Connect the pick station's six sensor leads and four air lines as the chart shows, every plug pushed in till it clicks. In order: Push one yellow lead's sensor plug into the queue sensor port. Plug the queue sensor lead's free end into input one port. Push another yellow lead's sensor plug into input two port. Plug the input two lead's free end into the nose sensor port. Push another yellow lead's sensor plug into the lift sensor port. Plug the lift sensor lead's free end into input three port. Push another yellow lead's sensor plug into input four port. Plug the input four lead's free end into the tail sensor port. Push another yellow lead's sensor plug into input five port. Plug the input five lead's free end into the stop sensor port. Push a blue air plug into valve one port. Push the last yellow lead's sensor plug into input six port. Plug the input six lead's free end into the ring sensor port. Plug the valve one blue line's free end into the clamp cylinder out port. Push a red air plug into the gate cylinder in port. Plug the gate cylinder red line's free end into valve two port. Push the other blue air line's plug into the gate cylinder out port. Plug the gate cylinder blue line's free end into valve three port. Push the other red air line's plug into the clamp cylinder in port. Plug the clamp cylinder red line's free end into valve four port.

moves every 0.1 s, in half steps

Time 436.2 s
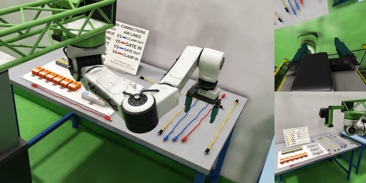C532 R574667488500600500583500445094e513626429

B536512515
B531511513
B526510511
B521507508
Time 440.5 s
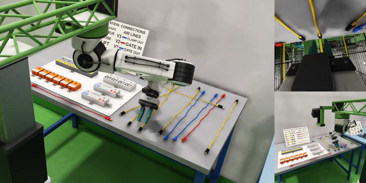C532 R525731550471571436591500458026e556640518

R490532478502502499500
R496522489
R499514494
hold
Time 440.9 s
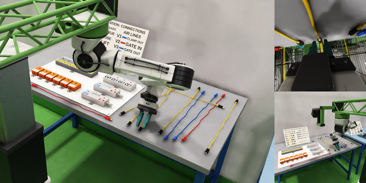C532 R524735548471571436591500458026e556643516

hold
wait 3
R499498503
hold
hold
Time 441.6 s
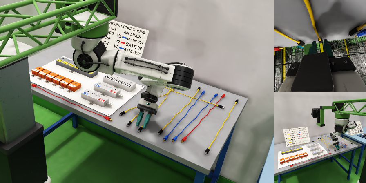C532 R524735548471571436591500458026e556644516

hold
R498500497
R497500495500500500474
hold
hold
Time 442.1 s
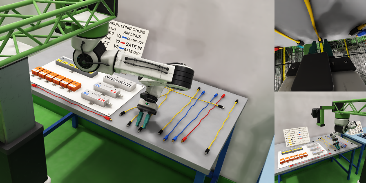C532 R524735548471571436591500458024e556644516

hold
hold
hold
hold
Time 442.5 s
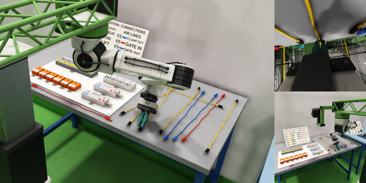C532 R524734548471571436591500458008e556643516

hold
R500500500500500500500
hold
hold
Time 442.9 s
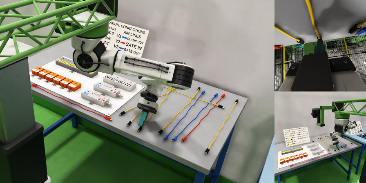C532 R524734548470571436591500458000e556643516

hold
R500500500
hold
hold
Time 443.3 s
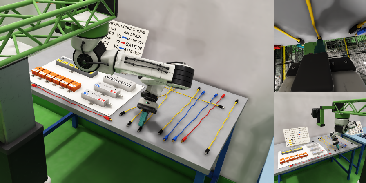C532 R524734548470571436591500458000e556643516

hold
hold
hold
R500500500
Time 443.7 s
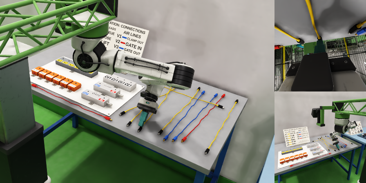C532 R524734548470571436591500458000e556643516

hold
hold
R500500500500500500530
hold
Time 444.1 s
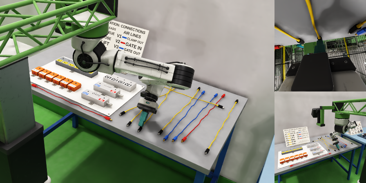C532 R524734548470571436591500458000e556643516

hold
hold
hold
hold
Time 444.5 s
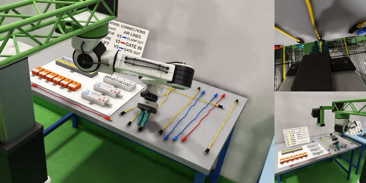C532 R524734548470571436591500458017e556643516

hold
hold
hold
hold
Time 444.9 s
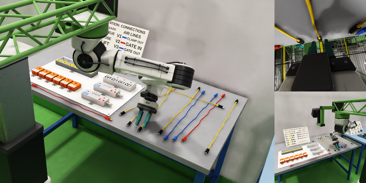C532 R524734548470571436591500458030e556643516

hold
hold
hold
hold
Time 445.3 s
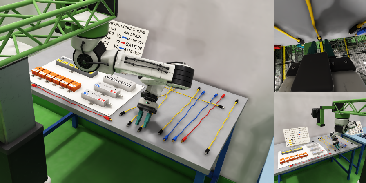C532 R524734548470571436591500458030e556643516

R499500498
hold
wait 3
R502498499
R507490508
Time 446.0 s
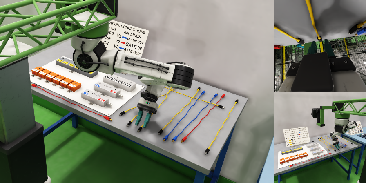C532 R524734548470571436591500458030e556643516

R514478520500500500497
R519466537
R524458549
R525460555
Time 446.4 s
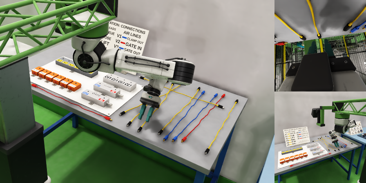C532 R528727555471571436591500458027e557639520

R523464551
R516474539
R510482524
R504492511
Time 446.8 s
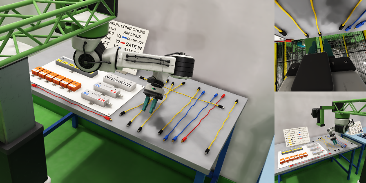C532 R532721563470571436591500458027e557637527

hold
hold
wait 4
R496506493
R490512483
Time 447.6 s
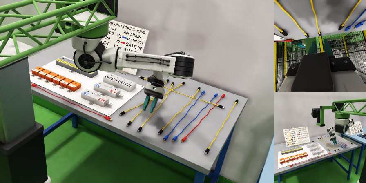C532 R532722563470571436591500458027e557637527

R483522466501500502500
R476530451e497512467
R471536447
R472540449
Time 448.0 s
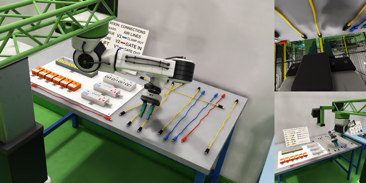C532 R527728554470571436591501458027e557640520

R480538461
R489530477
R496520489
R497512495
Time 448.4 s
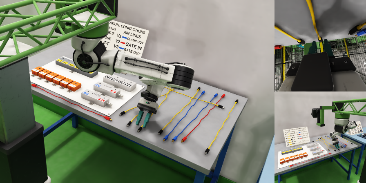C532 R524734548470571436591501458027e556644516

R499506498
hold
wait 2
R500500500500500500473
hold
